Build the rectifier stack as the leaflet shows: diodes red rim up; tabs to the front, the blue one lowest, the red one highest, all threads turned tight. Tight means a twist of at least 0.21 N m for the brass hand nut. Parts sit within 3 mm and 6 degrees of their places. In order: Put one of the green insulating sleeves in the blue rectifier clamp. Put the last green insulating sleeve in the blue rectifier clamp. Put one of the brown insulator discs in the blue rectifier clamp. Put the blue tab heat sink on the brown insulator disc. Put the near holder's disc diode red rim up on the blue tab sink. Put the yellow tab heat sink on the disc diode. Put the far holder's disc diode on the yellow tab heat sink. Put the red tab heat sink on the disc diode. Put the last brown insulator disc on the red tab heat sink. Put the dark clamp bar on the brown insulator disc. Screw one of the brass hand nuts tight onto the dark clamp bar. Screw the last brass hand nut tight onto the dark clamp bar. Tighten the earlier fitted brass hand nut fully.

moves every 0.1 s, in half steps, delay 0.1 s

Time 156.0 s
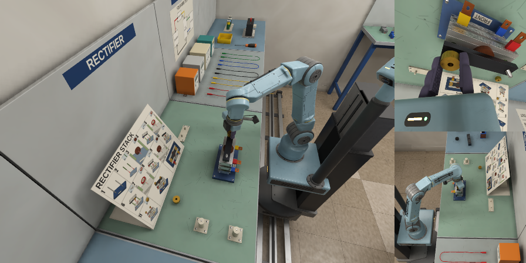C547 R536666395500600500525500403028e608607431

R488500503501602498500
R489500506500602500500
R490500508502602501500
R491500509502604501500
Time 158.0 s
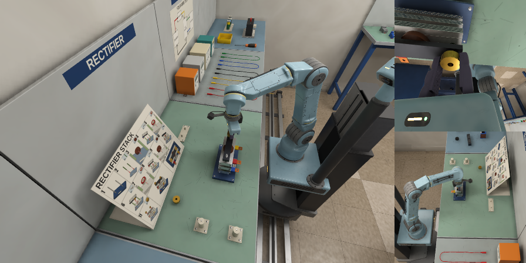C547 R534666403500600500490500599028e612606427

R499500506500500500509
R497500507500482500500
R490500502500442500500
R486500496500412500500
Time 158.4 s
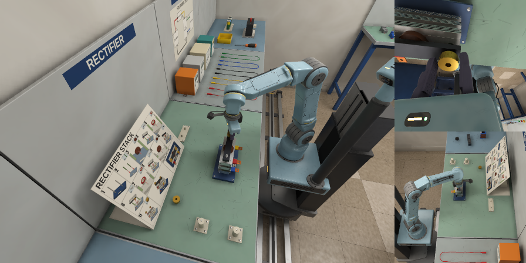C547 R534666404500600500484500599038e611606428

R486502492501402498500
R488502488501400498500
R489500486500398500500e483504508
R493498486500398500500
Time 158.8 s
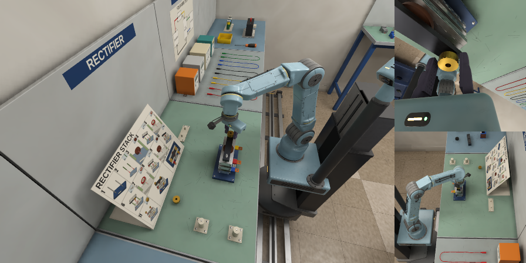C547 R531667402500600500424500565038e608607427

R495500487500396500500
R497502483500394500500
R501500483498396499500
R506500483499394497500
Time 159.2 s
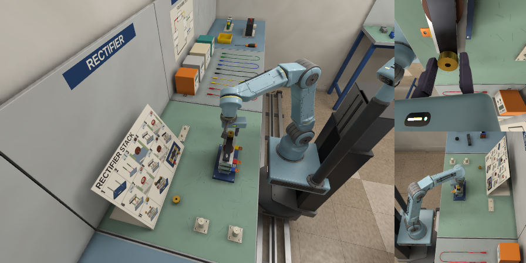C547 R530667399500600500400500492038e606608429

R508500486500394500500
R512500488500394500500
R513500491500396500500
R515500491500394500500
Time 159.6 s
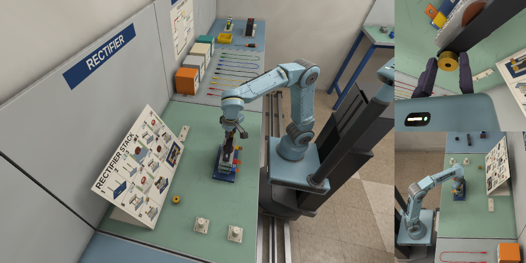C547 R532667396500600500436500423038e605608430

R516500494500396500500
R516500499500398500500
R516500503500398500500
R515498505500398500500
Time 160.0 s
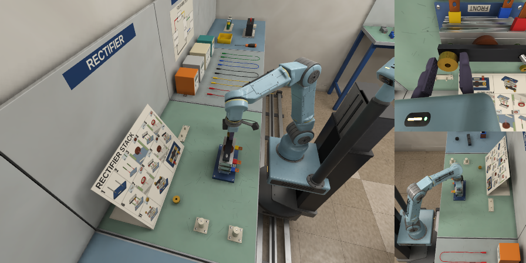C547 R535667394500600500509500400038e607607431

R514500508500402500500
R513500510500402500500
R510500511500402500500
R508500512500402500500
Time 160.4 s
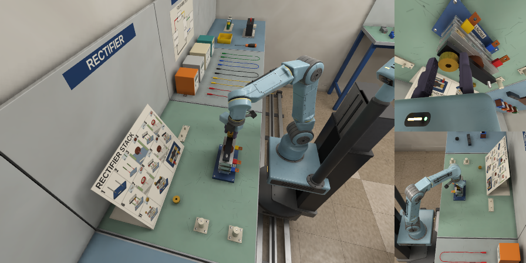C547 R538667396500600500575500433038e610606433

R504500515500402500500
R501498516500404500500
R500500515500406500500
R498500514500406500500
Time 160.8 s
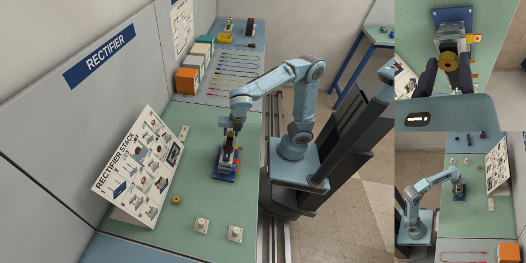C547 R539666399500600500600500501038e612606435

R493500515501404498500
R490500513501402498500
R489500510498402499500
R490500508498412499500
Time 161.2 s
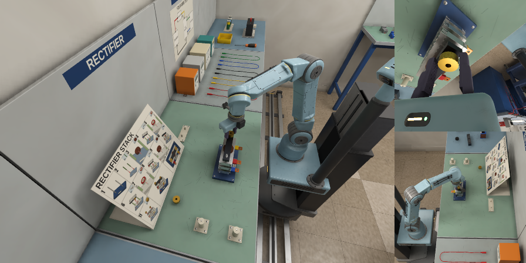C547 R538667402500600501574499567038e611606437

R490500502500448500500
R495500496500482500462
R500500496
hold
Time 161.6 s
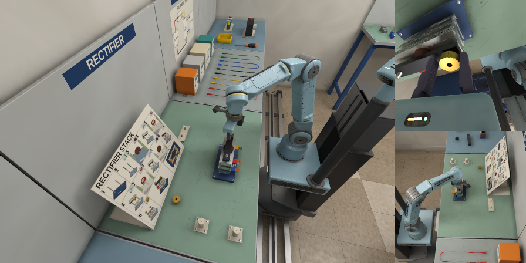C547 R536666403500600500540500592036e609606438

hold
hold
hold
R500500500500510500500
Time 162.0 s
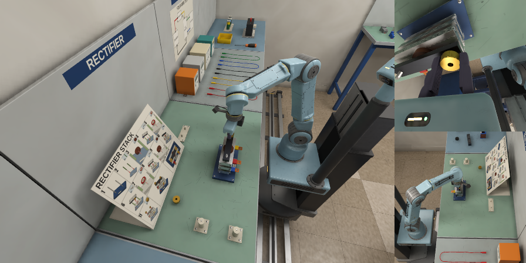C547 R536666402500600500540500592029e609606438

R503500497500546500500
R507500494500580500500
R508500493500594500500
R507500490500598500500
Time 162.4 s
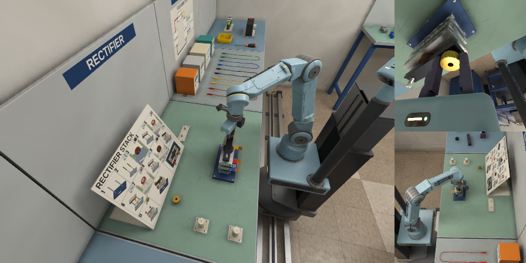C547 R537666402500600500567500574028e610606437

R505500489500598500500
R500500489500598500500
R500500489502598501500
R497500488502598501500
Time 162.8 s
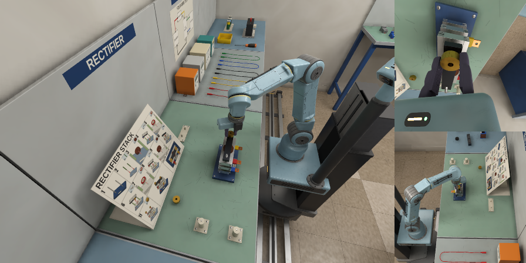C547 R538667399500600500600500510028e611606435

R496500489500598500500
R493500490500598500500
R491500491502598501500
R490502493502600501500
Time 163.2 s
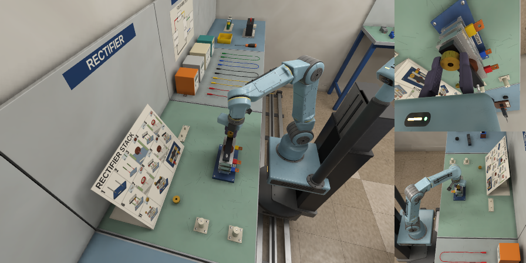C547 R538667397500600500580500440028e610606433

R489502495502600501500
R488502497502600501500
R487502501502602501500
R488502503502602501500
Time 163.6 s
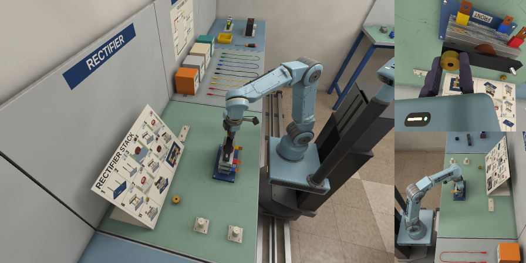C547 R535667395500600500518500402028e608607431

R487502505502602501500
R489502506502602501500
R490502508502602501500
R493502510500604500500
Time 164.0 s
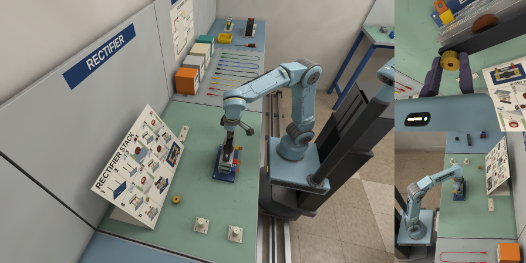C547 R533667396500600500444500417028e607607430

R494502513500606500500
R496502514500606500500
R499502513500608500500
R501502513500604500500
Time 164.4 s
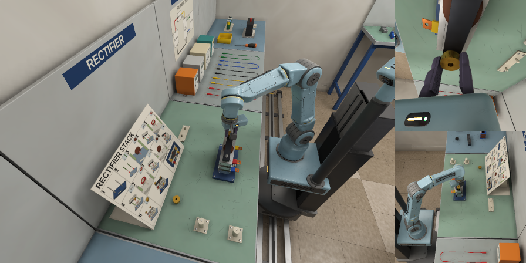C547 R531667398500600500402500482028e607607428

R503502512500602500500
R506502511500602500500
R508502510500602500500
R509502509500602500500
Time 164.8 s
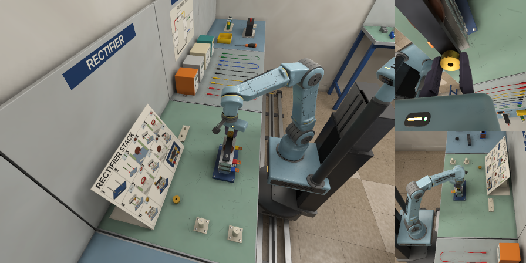C547 R532667401500600500418500557028e608607428

R510502507500600500500
R511502505500594500500
R508502501500564500500
R504500502500526500500
